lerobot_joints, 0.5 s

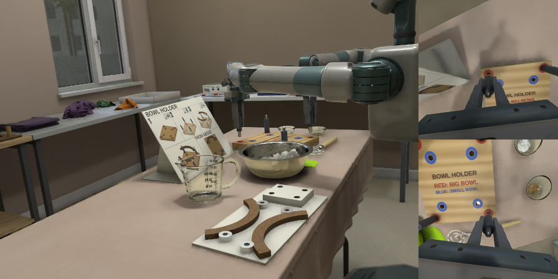R joints 96 44 -91 122 -84 91 -87, 506 -195 109, 0 0 -100, -26 -97 0, 25. L joints 92 2 -86 47 89 -95 45, 764 7 109, -1 1 -100, -1 -100 -1, 25. Torso joints 577. Base. Camera -358 1344 445, 69 -69 -22, -72 -69 -8
{"right_j1.pos": 96.4, "right_j2.pos": 44.2, "right_j3.pos": -90.5, "right_j4.pos": 122.1, "right_j5.pos": -84.3, "right_j6.pos": 91.0, "right_j7.pos": -86.9, "right_grip.pos": 19, "left_j1.pos": 92.4, "left_j2.pos": 1.9, "left_j3.pos": -86.1, "left_j4.pos": 46.9, "left_j5.pos": 88.8, "left_j6.pos": -94.7, "left_j7.pos": 44.7, "left_grip.pos": 19, "t1.pos": 576.6, "forward.pos": 0.0, "left.pos": 0.0, "turn_left.pos": 0.0}

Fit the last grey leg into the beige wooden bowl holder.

{"right_j1.pos": 92.5, "right_j2.pos": 44.3, "right_j3.pos": -92.5, "right_j4.pos": 122.2, "right_j5.pos": -89.2, "right_j6.pos": 88.5, "right_j7.pos": -86.9, "right_grip.pos": 12, "left_j1.pos": 89.6, "left_j2.pos": 2.1, "left_j3.pos": -88.2, "left_j4.pos": 47.2, "left_j5.pos": 88.3, "left_j6.pos": -91.2, "left_j7.pos": 44.8, "left_grip.pos": 0, "t1.pos": 577.0, "forward.pos": -0.1, "left.pos": -0.1, "turn_left.pos": 0.0}
